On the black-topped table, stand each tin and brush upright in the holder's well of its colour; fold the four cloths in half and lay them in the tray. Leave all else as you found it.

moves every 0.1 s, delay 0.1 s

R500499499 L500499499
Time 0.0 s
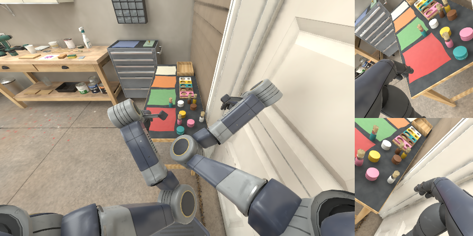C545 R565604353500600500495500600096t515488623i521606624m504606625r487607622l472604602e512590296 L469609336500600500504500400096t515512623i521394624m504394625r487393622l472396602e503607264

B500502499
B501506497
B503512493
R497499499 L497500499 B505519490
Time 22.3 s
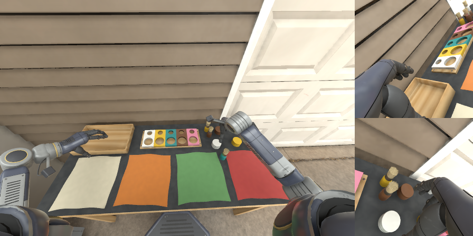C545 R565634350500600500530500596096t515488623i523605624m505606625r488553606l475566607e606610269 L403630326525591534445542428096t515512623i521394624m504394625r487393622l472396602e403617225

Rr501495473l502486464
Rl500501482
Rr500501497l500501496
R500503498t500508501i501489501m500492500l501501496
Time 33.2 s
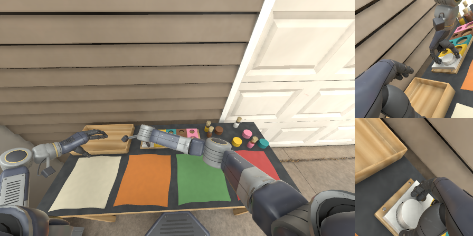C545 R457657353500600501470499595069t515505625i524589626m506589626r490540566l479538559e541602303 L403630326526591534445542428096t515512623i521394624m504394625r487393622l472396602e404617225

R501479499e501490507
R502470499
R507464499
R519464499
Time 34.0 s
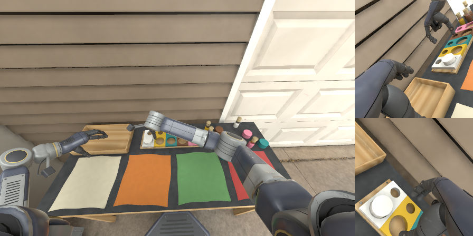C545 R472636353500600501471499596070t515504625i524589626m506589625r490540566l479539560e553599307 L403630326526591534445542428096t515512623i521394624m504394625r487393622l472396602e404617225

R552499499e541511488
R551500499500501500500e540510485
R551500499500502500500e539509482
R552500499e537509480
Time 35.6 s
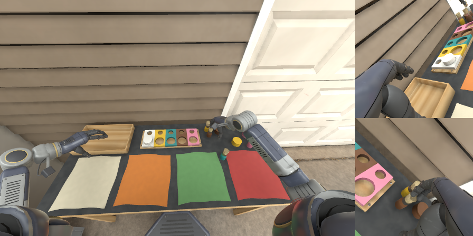C545 R561636353500600500478500598070t515504625i524589626m506589625r490540566l479539560e608609267 L403630326526591534445542428096t515512623i521394624m504394625r487393622l472396602e403617225

R551499499e511495481
R551500499500501500500e510494483
R551501499500501500500e509494486
R549505499500502499500e507495488
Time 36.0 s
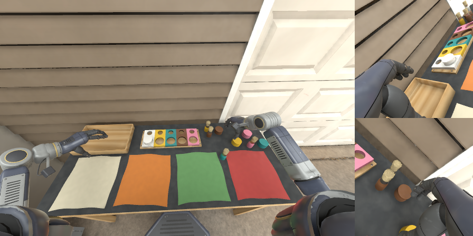C545 R583636354500600500480500598070t515504625i524589626m506589625r490540566l479539560e613607258 L403630326525591534445542428096t515512623i521394624m504394625r487393622l472396602e403617225

R541514499
R525529499
R511540499
R503538499 L500500499
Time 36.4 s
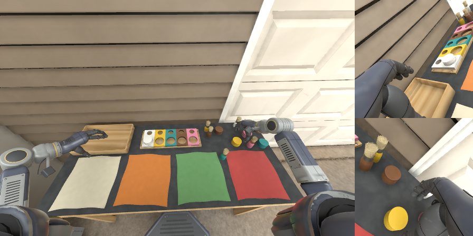C545 R597646354500600500481500598070t515504625i524589626m506589625r490540566l479539560e613608253 L403630326525591534445542428096t515512623i521394624m504394625r487393622l472396602e403617225

R500531499
R500522499e495506498
R500514499
R500506499
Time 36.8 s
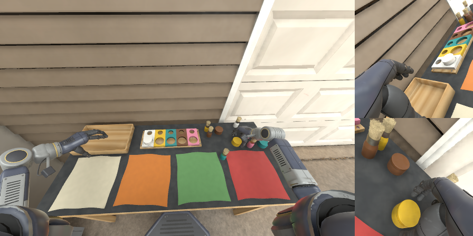C545 R598658354501600500481500598070t515504625i524589626m506589625r490540566l479539560e609612251 L403630326525591534445542428096t515512623i521394624m504394625r487393622l472396602e403617225

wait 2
Rt500501500i500499500m500498500
Rt500504500i500497500m500495500
hold
Rt500504500i500497500m500495500
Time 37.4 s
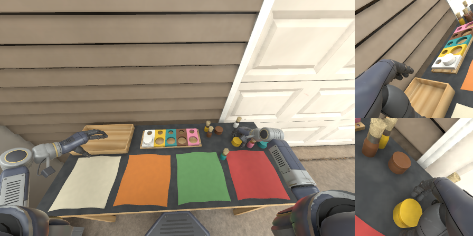C545 R598659354501600500481500598067t515505625i524588626m506587626r490540566l479539560e609613251 L403630326525591534445542428096t515512623i521394624m504394625r487393622l472396602e403617225

Rt500504500i500497500m500495500
Ri500497500m500495500
Rt500504500i500497500m500495500
Rt500504500i500496500m500495500
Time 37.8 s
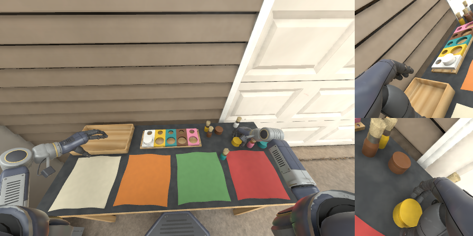C545 R598659354501600500481500598056t515511625i524583626m506580626r490540566l479539560e609613251 L403630326525591534445542428096t515512623i521394624m504394625r487393622l472396602e403617225

Rt500504500i500496500m500495500
Rt500504500i500496500m501500500
Rt500499500i500495500
Ri500495500
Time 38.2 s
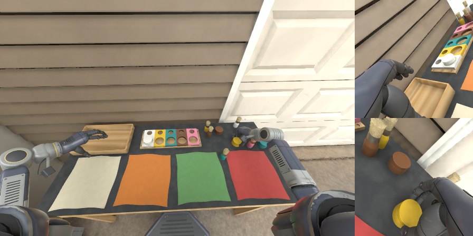C545 R598659354501600500481500598051t515513625i524579626m506578626r490540566l479539560e609613251 L403630326525591534445542428096t515512623i521394624m504394625r487393622l472396602e403617225

Rt500502499i500498499m500498499
Rt501511499i500497499m499494499r500500499l500500498
Rt501518498i499494499m499492498r500500497l501500497
Rt501519497i499492499m500492498
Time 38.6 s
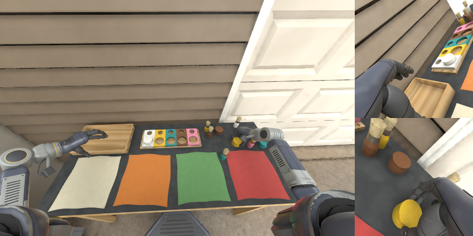C545 R598659354501600500481500598049t515513624i524577625m506577625r490540566l478539560e609613251 L403630326525591534445542428096t515512623i521394624m504394625r487393622l472396602e403617225

Ri499490499m500491498r500500497l501501497
Rt501518497m500490498r500500497
Rl500500498
Rr500500497l500500498
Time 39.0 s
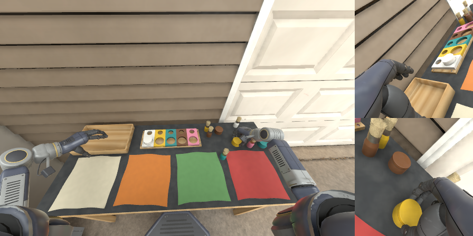C545 R598659354501600500481500598047t515515624i524577625m506577625r490540562l479540556e609613251 L403630326525591534445542428096t515512623i521394624m504394625r487393622l472396602e403617225

hold
R500499499r500501497l500501498
R500493499
R500485499r500501498l500501498
R499475499
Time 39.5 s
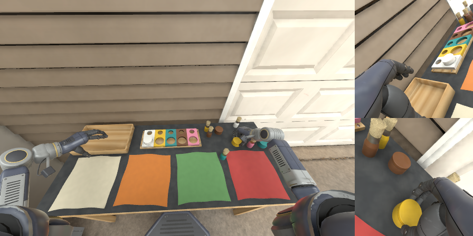C545 R598658354501600500481500598047t515515624i524577626m506576625r490541558l478541553e609613251 L403630326525591534445542428096t515512623i521394624m504394625r487393622l472396602e403617225

R497468499
R483472496500501501500r500501499l500501499e505493503
R466481493500503501500e499500502
R456490491500504500500e493507503
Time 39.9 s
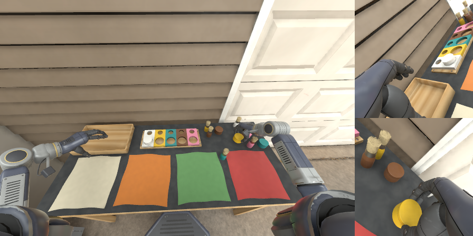C545 R595647353500600500482500598047t515515624i524577626m506576625r490541557l478542552e611610252 L403630326525591534445542428096t515512623i521394624m504394625r487393622l472396602e403617225

R452497491500503500500r499501499e489510505
R451499493e488510509
R451499495500501501500e488509514
R451500496e488508517
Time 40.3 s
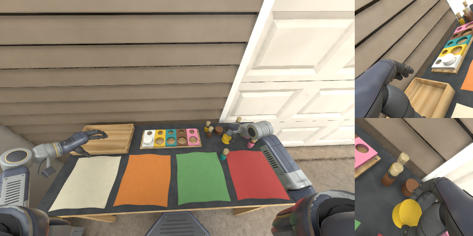C545 R575645350500600500486500599047t515515624i524577626m506576625r490542556l478542551e608614254 L403630326525591534445542428096t515512623i521394624m504394625r487393622l472396602e403617225

R451500497e487506520
R451499497
R451499497
R451499499500499500500
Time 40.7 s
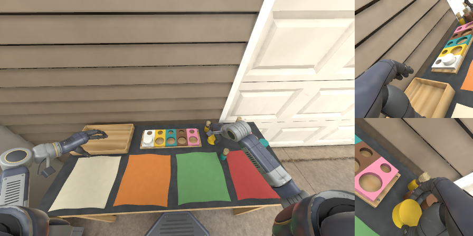C545 R553644349500600500487500599047t515515624i524577626m506576625r490543556l478542551e602617262 L403630326525591534445542428096t515512623i521394624m504394625r487393622l472396602e403617225

R451499500e483498531
R451500502500498500500e482496532
R452500504500497500500e479495532
R452499504e476494532
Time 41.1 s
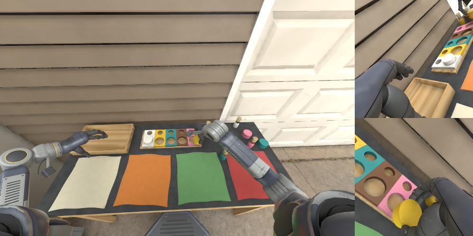C545 R531644349500600500485500599047t515515624i524577626m506576625r490543556l478542551e594617275 L403630326525591534445542428096t515512623i521394624m504394625r487393622l472396602e403617225

R452499504501498501500e474493531
R451499504501497501500
R451499504500497500500
R451499503500497500500
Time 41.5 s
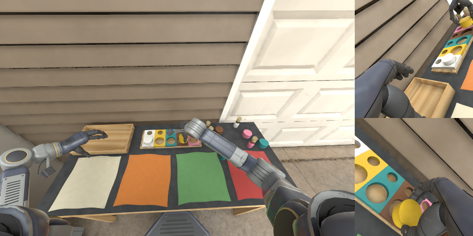C545 R510644351500600500482500598047t515515624i524577626m506576625r490543556l478542551e582614289 L403630326525591534445542428096t515512623i521394624m504394625r487393622l472396602e403617225

R452499503501497501500e467488523
R454499504501497501500e467486521
R455499504501497501500e465487518
R462502503t500518497
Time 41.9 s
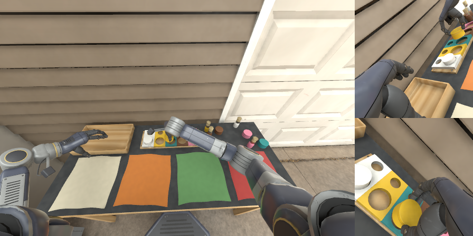C545 R488645353500600500477500597047t515515624i524577626m506576625r490543556l478542551e567609299 L403630326525591534445542428096t515512623i521394624m504394625r487393622l472396602e403617225

R471506501500498501500
R483510501
R495513500
R501509499
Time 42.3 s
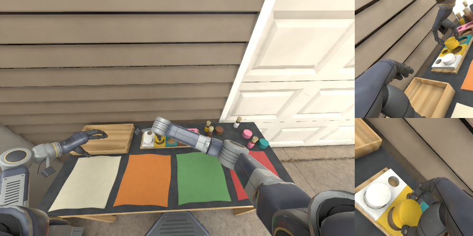C545 R475648354500600499475500597047t514515624i524577626m506577625r490543556l478542551e556606302 L403630326526591534445542428096t515512623i521394624m504394625r487393622l472396602e404617225

hold
hold
hold
R501500499
R502502498
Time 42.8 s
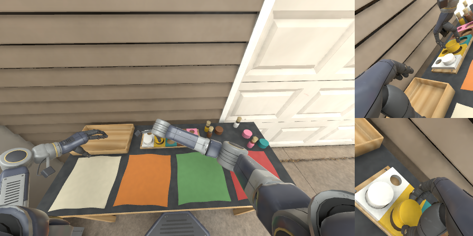C545 R475650354499600500475500597047t514515624i524577626m506577625r490543556l478542551e556607301 L403630326526591534445542428096t515512623i521394624m504394625r487393622l472396602e403617225

R503504498
R503504498
R502504499
R501503499
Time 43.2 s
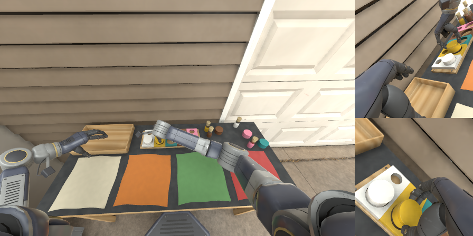C545 R475652354499600500475500597047t514515624i524577626m506577625r490543556l478542551e557608301 L403630326526591534445542428096t515512623i521394624m504394625r487393622l472396602e403617225

R500503499
R500503499
R501503499
R501503499
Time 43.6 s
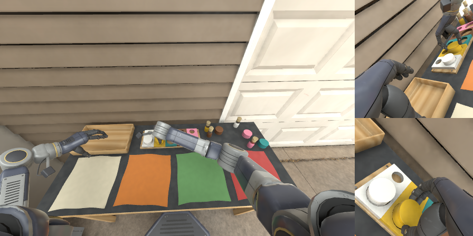C545 R475654354499600500475500597047t514515624i524577626m506577625r490543556l478542551e557608300 L403630326526591534445542428096t515512623i521394624m504394625r487393622l472396602e403617225

R501504499
R501504499
R501503499
R501502499
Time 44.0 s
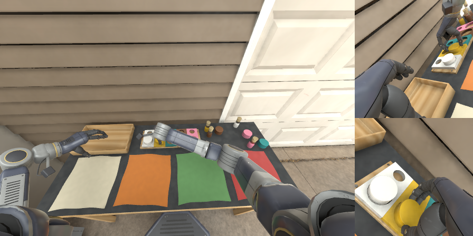C545 R475656353499600500475500597047t514515624i524577626m506577625r490543556l478542551e557609300 L403630326526591534445542428096t515512623i521394624m504394625r487393622l472396602e403617225

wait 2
Rt501513498i499493499m500493498
Rt500504500i500498500m500498500
Rt500499500i500501500m500501500
Rt500498500i500503500m500502500
Rt500497500i500504500m500504500
Rt500496500i500505500m500505500r500500501
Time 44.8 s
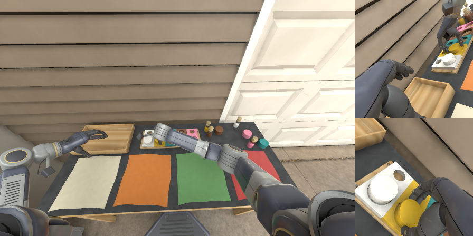C545 R475656354499600500475500597051t514513624i524579626m506578625r490543556l478542551e557609299 L403630326526591534445542428096t515512623i521394624m504394625r487393622l472396602e403617225

Rt500492500i500509500m500510500r500497503l500500503
Rm500508500r500498506l500499504
Rt501496500l501497506
Rm500501500l501498503
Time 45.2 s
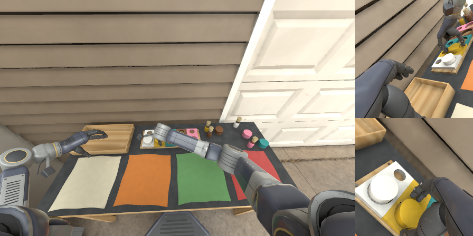C545 R475656353499600500475500597068t514505624i524588626m506588625r490540560l478542554e557609299 L403630326526591534445542428096t515512623i521394624m504394625r487393622l472396602e403617225

Rr500500502
Rr500500502l500500502
hold
Rr500500502
Rr500500502l501500501
R501497499t500499500i500501500m500501500
R501490499
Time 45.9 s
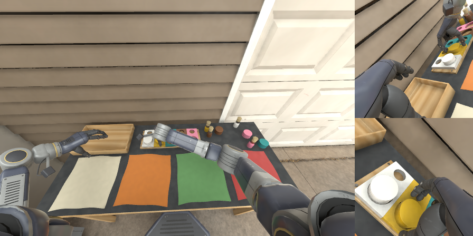C545 R475656353499600500475500597069t515505624i524589626m506588625r490540565l478540559e557609299 L403630326526591534445542428096t515512623i521394624m504394625r487393622l472396602e403617225

R501481499r500500501l500499501e500491507
R502472499
R505466499
R518465499500501499500
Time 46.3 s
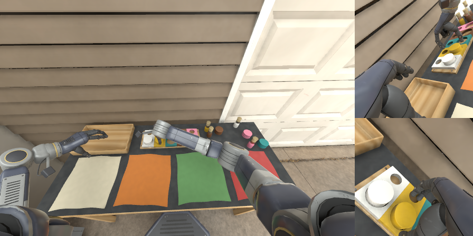C545 R475649353499600500475500597070t515504624i524589626m506589625r490540566l479539560e557607301 L403630326526591534445542428096t515512623i521394624m504394625r487393622l472396602e404617225

R532470499500502499500
R542481498500505500500e529502495
R549492498500508500500e532506490
R551498498500508500500e532509485
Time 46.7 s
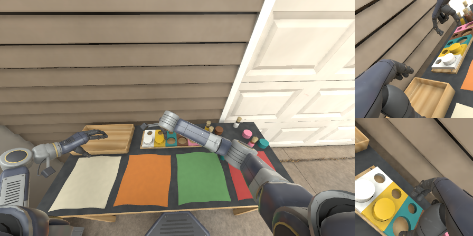C545 R487637353500600500478500598070t515504624i524589626m506589625r490540566l478539560e566606301 L403630326526591534445542428096t515512623i521394624m504394625r487393622l472396602e404617225

R551501498499507500500e531511481
R551500498499507500500e530510479
R552500498500507499500e528509478
R551500498500506499500e527508477
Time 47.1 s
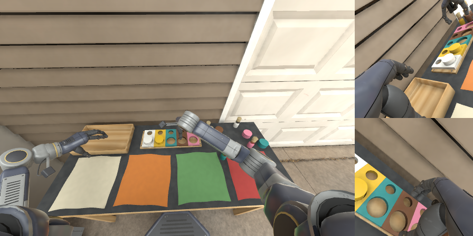C545 R509636353499600500490500599070t515504624i524589626m506589625r490540566l478539560e580610293 L403630326526591534445542428096t515512623i521394624m504394625r487393622l472396602e403617225

R551500498500506500500e525507476
R551499498500507500500e522506475
R551500498500507499500e520505474
R551500498500506499500e518504475
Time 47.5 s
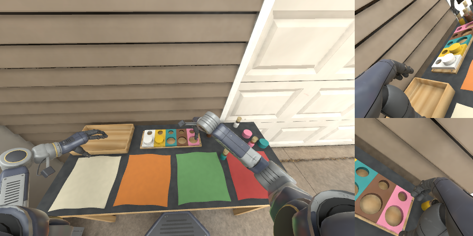C545 R531636353499600500500500600070t515504624i524589626m506589625r490540566l478539560e591614282 L403630326526591534445542428096t515512623i521394624m504394625r487393622l472396602e403617225

R551500498499506500500e516504475
R551499498499507500500e515502476
R551499498500507500500e513501477
R551500498500506500500e512501478
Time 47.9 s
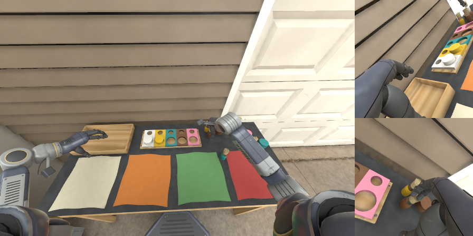C545 R553637352500600500510500600070t515504624i524589626m506589625r490540566l478539560e598616271 L403630326526591534445542428096t515512623i521394624m504394625r487393622l472396602e403617225

R551500498500506499500e511500480
R551499498500507499500e510498482
R551499498500507500500e509497484
R551499498500507500500e509497486
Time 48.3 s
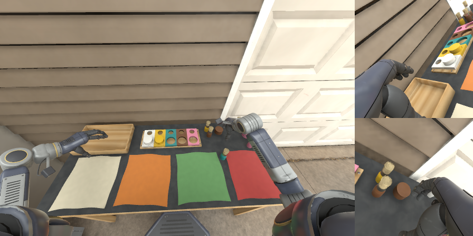C545 R576637352500600500519500598070t515504624i524589626m506589625r490540566l478539560e603616261 L403630326525591534445542428096t515512623i521394624m504394625r487393622l472396602e403617225

R550500498500506500500e509496488
R550500498500506500500e508495489
R550499498500507500500e508494491
R551499497500507499500e508493493
